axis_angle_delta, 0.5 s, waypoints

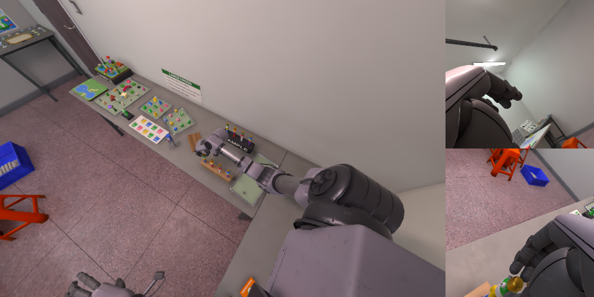R 532 -347 161, -1 -2 -100, 89 45 -1, 21, tips 15 29 124, 22 65 126, 5 65 125, -11 40 66, -27 38 59. L 443 257 383, 75 26 -61, -59 -17 -79, 96, tips 15 12 123, 26 -105 124, 5 -106 125, -16 -106 122, -40 -102 103. Base. Camera 197 -56 983, 28 -42 -87, -83 -55 0

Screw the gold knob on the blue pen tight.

right position: 0.1 0.0 0.2; rotation: 0.02 0.00 1.00 51.9; gripper: 2.1; thumb: -0.1 0.0 0.0; index: 0.0 0.0 0.0; middle: 0.0 0.0 0.0; ring: 0.0 0.0 0.0; little: 0.0 0.0 0.0
left position: 0.0 0.0 0.0; rotation: -0.49 0.86 0.16 0.4
base: 0.0 0.0 0.0
